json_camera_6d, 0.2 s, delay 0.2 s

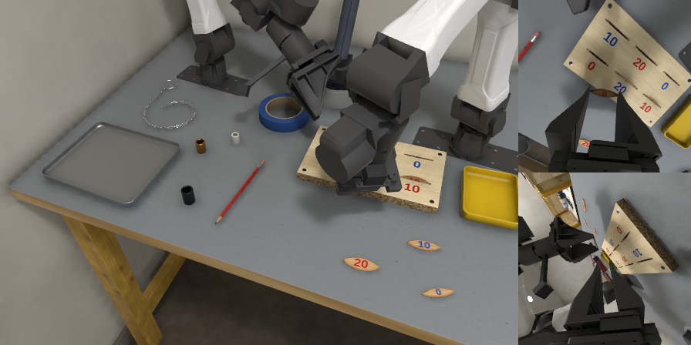R 102 -111 771, 53 83 -19, -2 24 97, 16. L 158 -26 718, 1 45 89, 100 -7 2, 46. Camera 568, -5 -71 -70
{"right": {"position": [0.102, -0.111, 0.771], "rotation": [-0.848, 0.508, -0.150, -0.025, 0.244, 0.969], "gripper": 0.016}, "left": {"position": [0.158, -0.026, 0.718], "rotation": [-0.070, -0.892, 0.447, 0.998, -0.066, 0.025], "gripper": 0.046}}

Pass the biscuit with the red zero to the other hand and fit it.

{"right": {"position": [0.136, -0.088, 0.757], "rotation": [-0.839, 0.517, -0.167, -0.033, 0.259, 0.965], "gripper": 0.016}, "left": {"position": [0.156, -0.050, 0.734], "rotation": [-0.122, -0.954, 0.275, 0.992, -0.110, 0.058], "gripper": 0.036}}
